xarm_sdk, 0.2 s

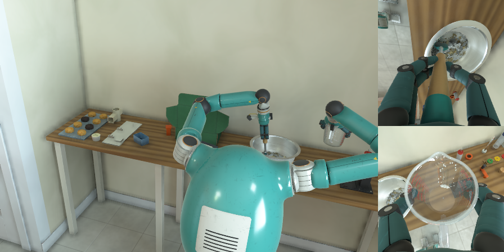R 485 -365 322, 68 -19 -71, -27 -96 0, 94, tips 0 -56 146, 12 57 147, -12 54 147. L 488 -45 225, 21 -16 -97, 97 13 19, 11, tips 0 15 145, 12 -13 146, -12 -13 146. Base. Camera -1079 -153 1027, 85 28 -45, 33 -94 3
right.set_servo_cartesian([484.6, -365.1, 321.6, 179.6, -44.9, -15.2])
right.set_gripper_position(635)
right.move_thumb(0.0, -55.9, 145.7)
right.move_index(11.5, 56.5, 147.0)
right.move_middle(-11.5, 54.1, 146.8)
left.set_servo_cartesian([487.7, -45.5, 225.4, 169.1, 10.3, 95.9])
left.set_gripper_position(72)
left.move_thumb(0.0, 14.8, 144.7)
left.move_index(11.5, -13.4, 145.9)
left.move_middle(-11.5, -12.5, 145.9)
base.move(0.0, 0.0, 0.0)

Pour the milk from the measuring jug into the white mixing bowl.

right.set_servo_cartesian([484.0, -365.1, 323.1, 179.6, -44.9, -15.2])
right.set_gripper_position(535)
right.move_thumb(0.0, -20.4, 141.8)
right.move_index(11.5, 27.6, 146.1)
right.move_middle(-11.5, 25.1, 144.9)
left.set_servo_cartesian([479.2, -71.0, 225.0, 173.9, 14.2, 119.1])
left.set_gripper_position(3)
left.move_thumb(0.0, -15.4, 127.6)
left.move_index(11.5, 15.8, 128.2)
left.move_middle(-11.5, 9.6, 135.5)
base.move(0.1, -0.1, 0.0)
